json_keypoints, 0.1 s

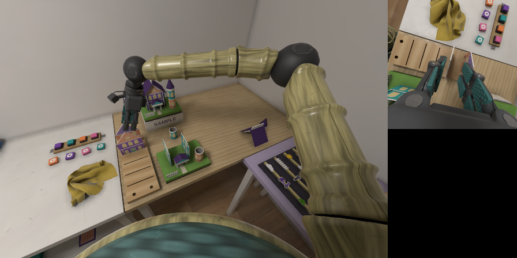R 566 318 199, -19 34 -92, 87 50 1, 36. Base. Head 5 45. Camera 132 6 620, 71 6 -70, 8 -100 0
{"arm": {"points": [589.3, 277.2, 309.4, 542.0, 304.3, 198.9, 590.5, 332.2, 199.2]}, "base": [0.0, 0.0, 0.000], "head": [0.081, 0.781]}

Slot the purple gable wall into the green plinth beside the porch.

{"arm": {"points": [587.2, 279.8, 302.2, 540.0, 307.0, 191.7, 588.5, 334.9, 192.0]}}
